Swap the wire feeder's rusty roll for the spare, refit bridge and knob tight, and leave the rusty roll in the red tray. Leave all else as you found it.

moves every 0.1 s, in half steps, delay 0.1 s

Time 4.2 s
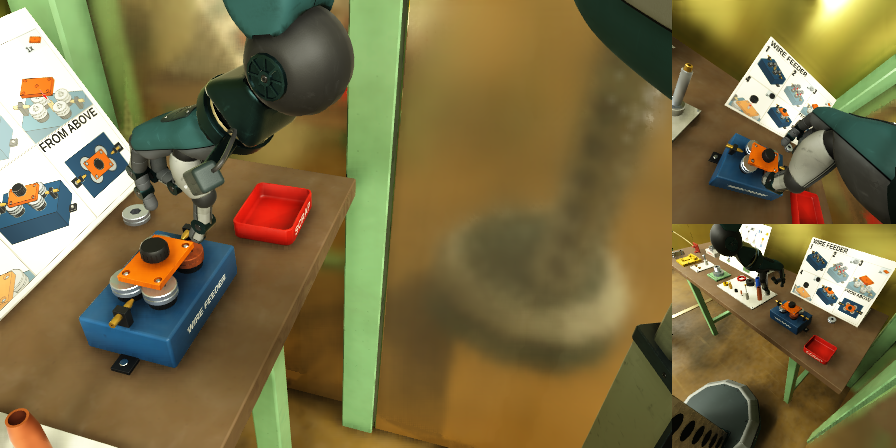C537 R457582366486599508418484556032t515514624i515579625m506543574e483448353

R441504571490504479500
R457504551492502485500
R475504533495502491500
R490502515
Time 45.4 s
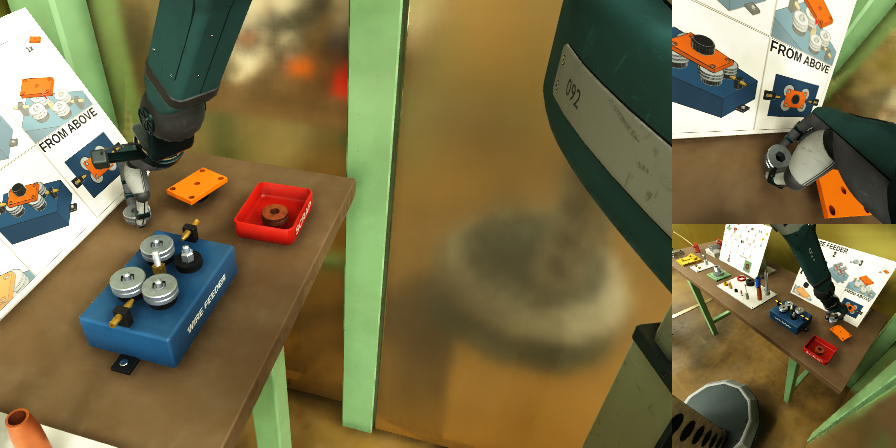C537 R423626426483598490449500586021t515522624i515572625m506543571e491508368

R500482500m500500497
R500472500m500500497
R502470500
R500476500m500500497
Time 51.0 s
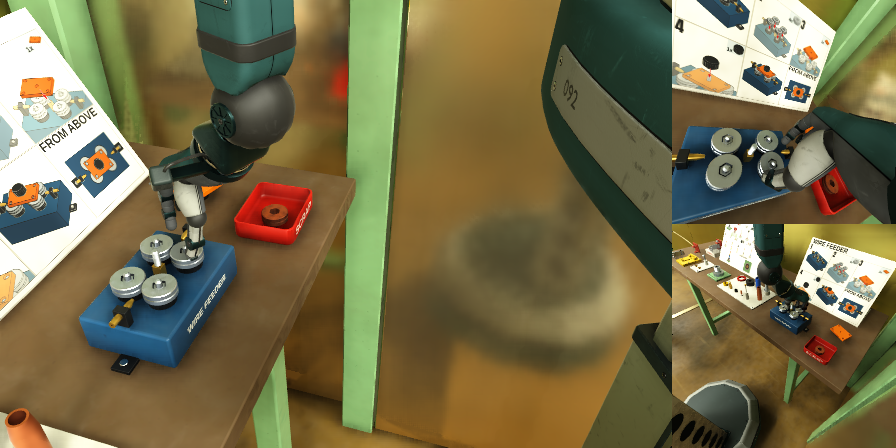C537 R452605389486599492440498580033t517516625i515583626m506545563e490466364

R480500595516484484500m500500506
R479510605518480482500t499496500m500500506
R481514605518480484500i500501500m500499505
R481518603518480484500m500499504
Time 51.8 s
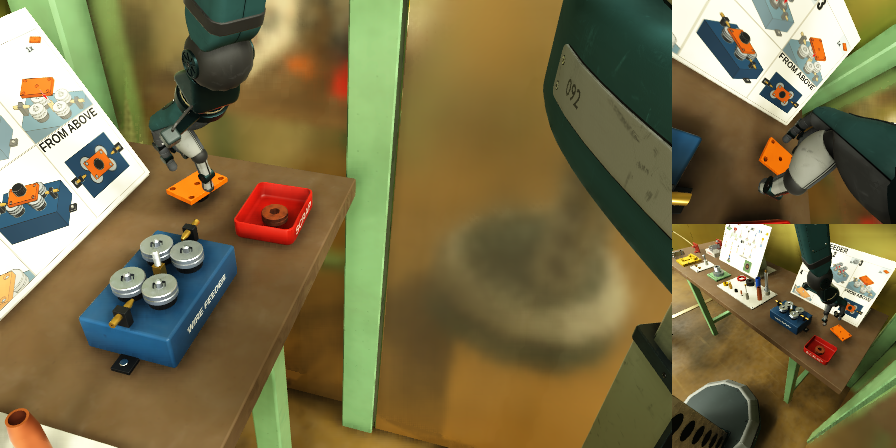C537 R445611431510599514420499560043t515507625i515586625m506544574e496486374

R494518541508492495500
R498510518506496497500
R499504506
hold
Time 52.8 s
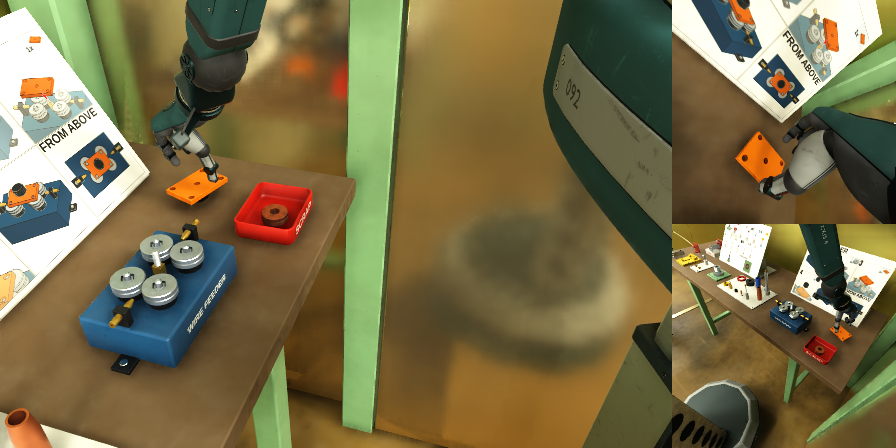C537 R444614439513597519417500555043t515507625i515586625m506544574e497492375

R500518502
R500528500
R500534500
R500528500
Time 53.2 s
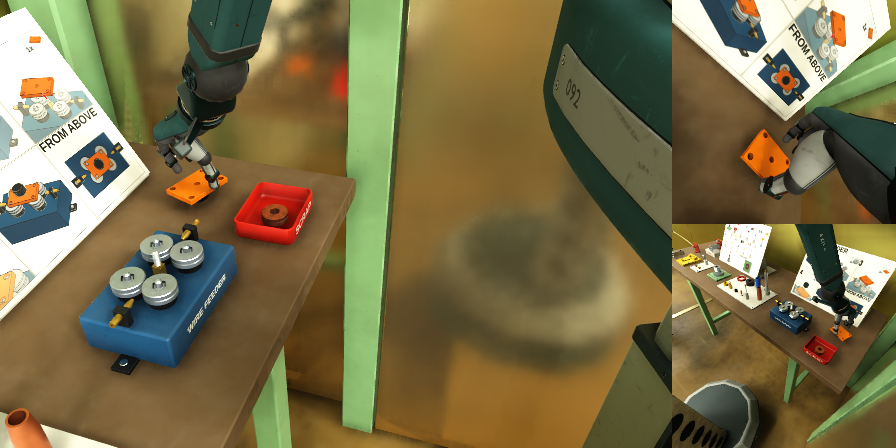C537 R444619439513597519417500555042t515507625i515586625m506544574e497495375

R500520500
R500510500
hold
hold
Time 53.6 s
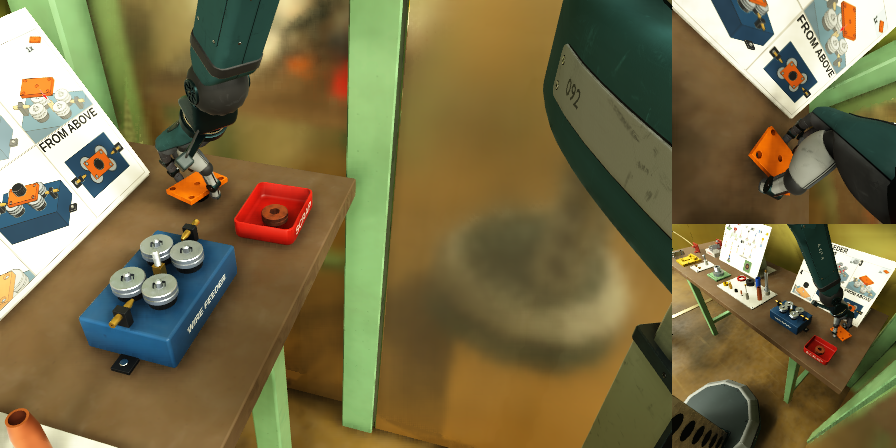C537 R444622439513597519417500555042t515508625i515586625m506544574e497500375

Rt500510500i500494500
hold
Rt500509500i500494500
Rt500502499i500495500
Rt500502499i501493500
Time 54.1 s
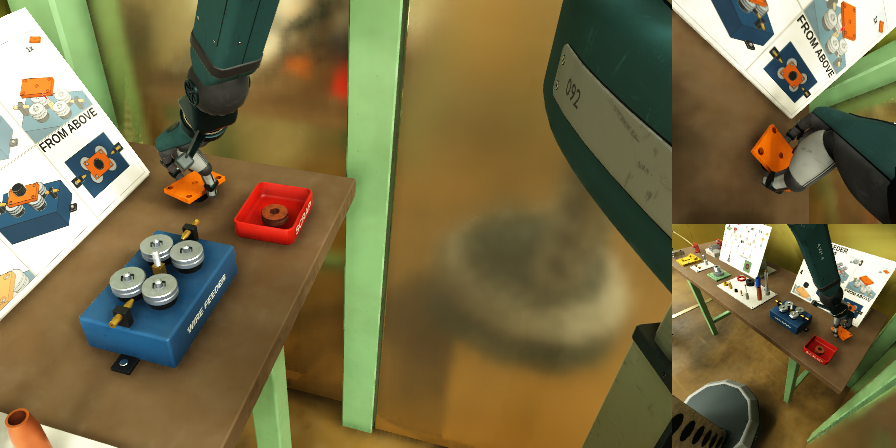C537 R444622439513597519417500555032t515515625i515581625m506544574e497500375

Rt500510499i501487499m500500497
Rt501517498i502482498
Rt501518498i501484498m500500497
Rt502521497i502481497m500500497
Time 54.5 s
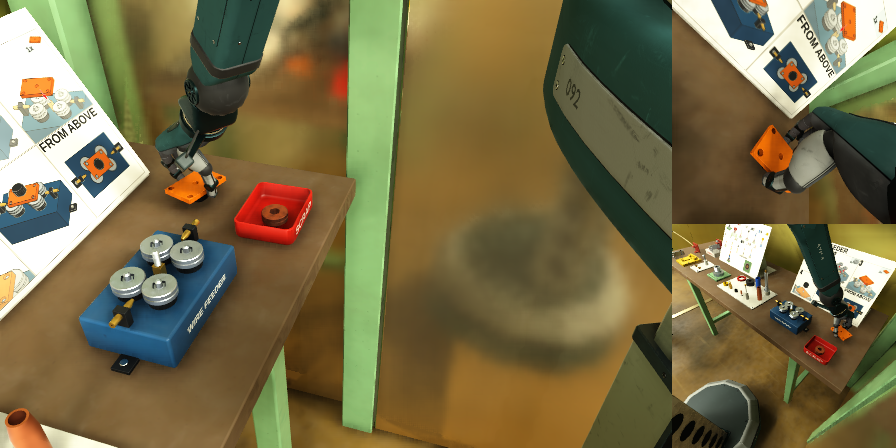C537 R444622439513597519417500555031t515515624i515578625m506544571e497500375

Rm500500497
R500494500m500500497
R500484500t501520496m500500497
R500476500
R500474500m500500497
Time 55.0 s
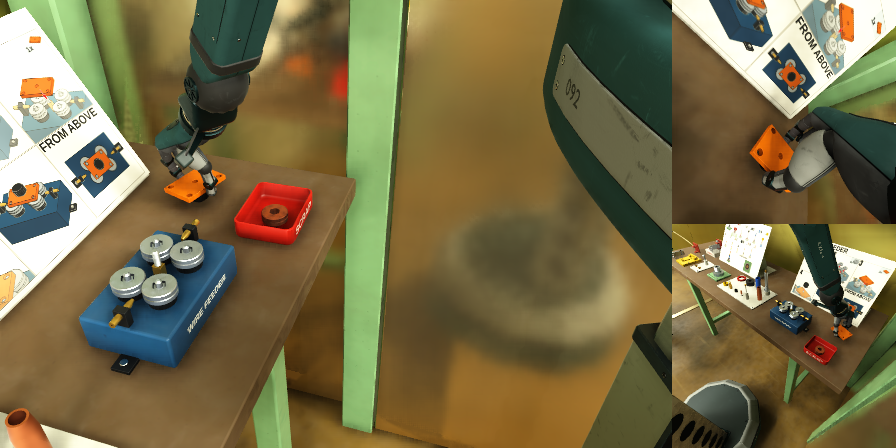C537 R444621439513597519417500555031t515515625i515579626m506544567e497499375

R500480500
hold
R500498500t501519497m500501498
R500498500
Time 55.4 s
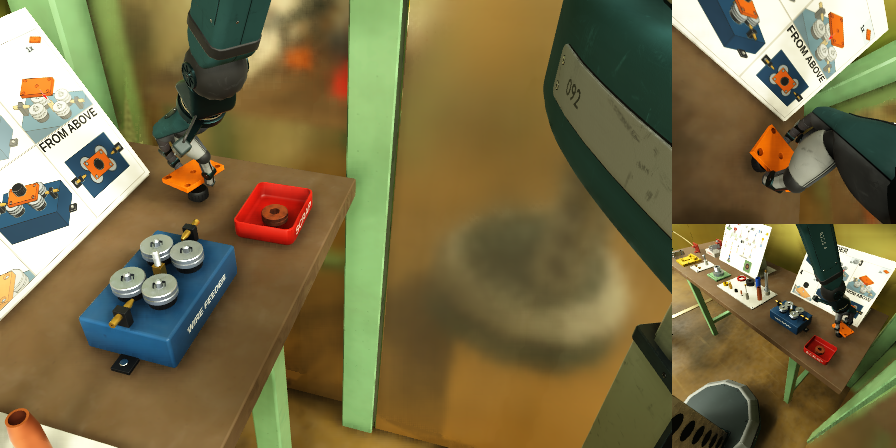C537 R444617439513597519417500555030t515516624i515579626m506544564e497495375

hold
hold
hold
R501494488500498500500
R501484470
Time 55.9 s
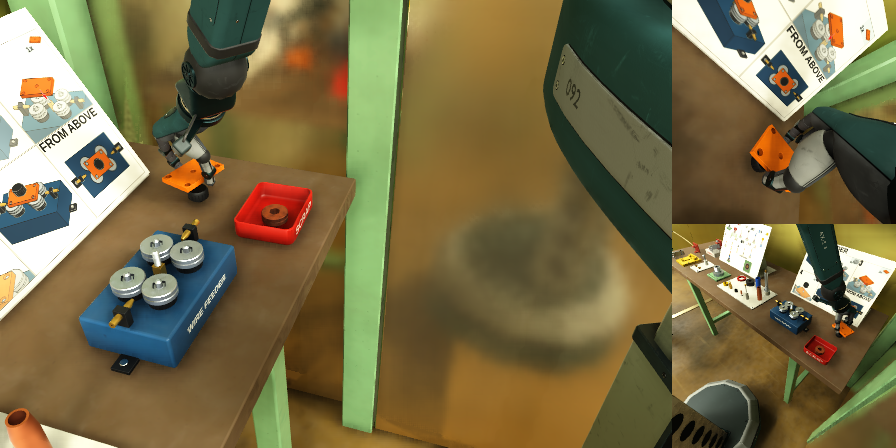C537 R444617439513597519417500555031t515515624i515579626m506545563e496493375

R502472443500494500500
R504462423500490500500
R506460409500490500500
R505462401500488500500
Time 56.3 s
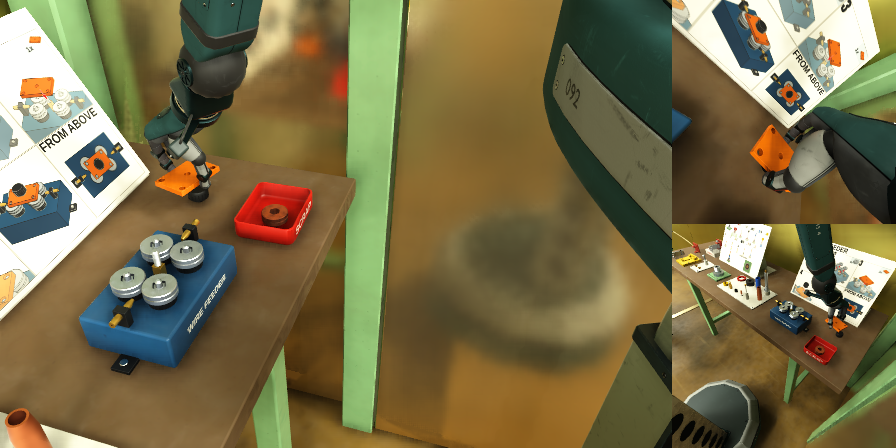C537 R444610426512597521414500551031t515516624i515579626m506545563e493479371

R505466397500486498500
R504470395498486498500
R504474393498486500500
R504476393500484500500
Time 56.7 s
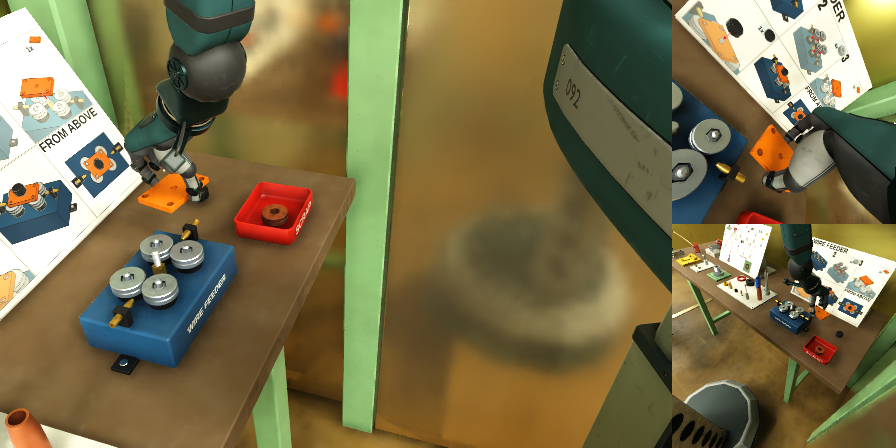C537 R445603404510597522409500542031t515516624i515579626m506545563e489467363

R504484395500482498500
R503492403498484498500
R502502427498488500500
R499508454500492500500
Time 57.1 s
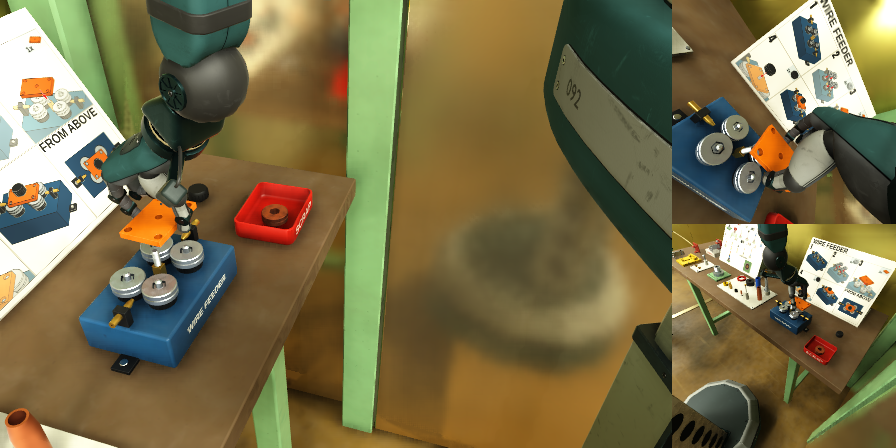C537 R447600383507597523405500531031t515516624i515579626m506545563e485462355

R500508478
Rt502519496
hold
hold
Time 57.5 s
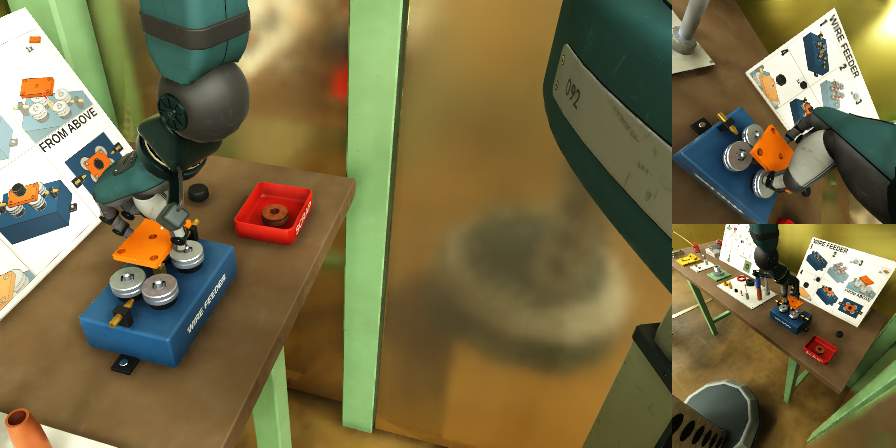C537 R447601379507597523404500528031t516516624i515579626m506545563e484462354

hold
R498508498
R498516498
R500520500500500500500
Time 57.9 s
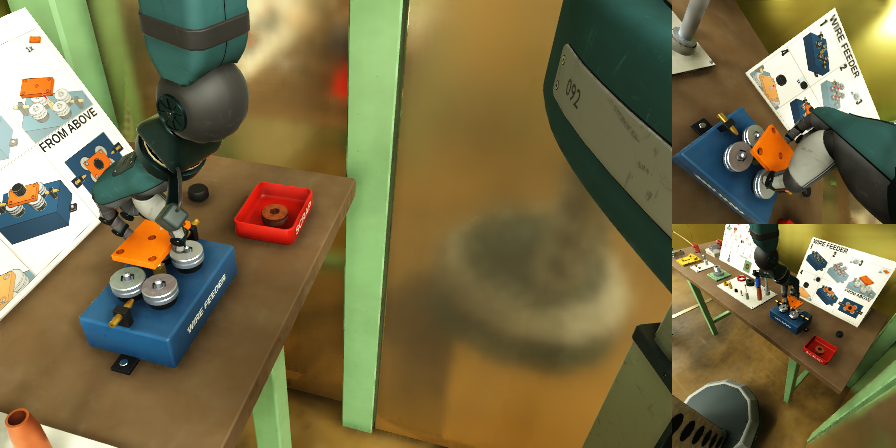C537 R446602379507597523404500528031t516516624i515579626m506545563e484463354

R500522500
R500520500
R500518498
R500514500
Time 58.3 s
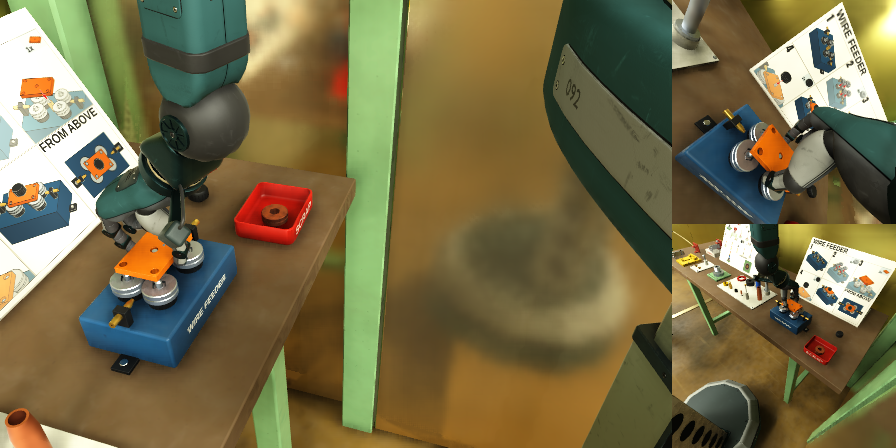C537 R446607379507597523404500528031t516516624i515579626m506545563e482467355

R500512500
hold
Rt501515498i501485498
Rt500505500i500495500
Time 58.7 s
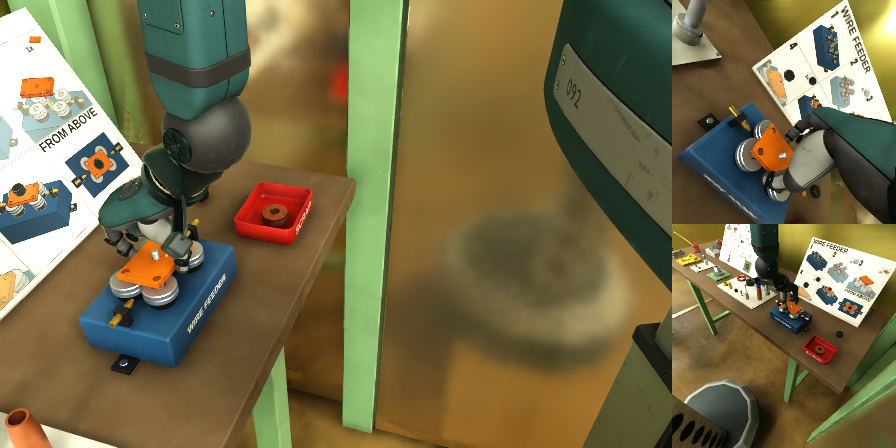C537 R446609379507597523404500528031t516515624i515579626m506545563e482470355

R500500500t500499500i500501500
Rt500497500i500503500
Rt500495500i500505500
Rt500493500i500506500m500499505
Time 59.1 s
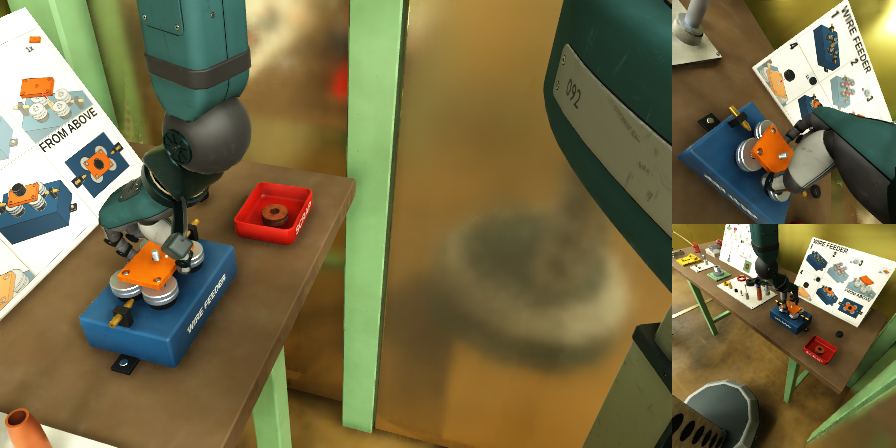C537 R446609379507597523404500528035t516513624i515581626m506545563e482470355

Rt499495500i500504500m500498507
Rt499498500m500498508
Rm500500506
Rm500501504
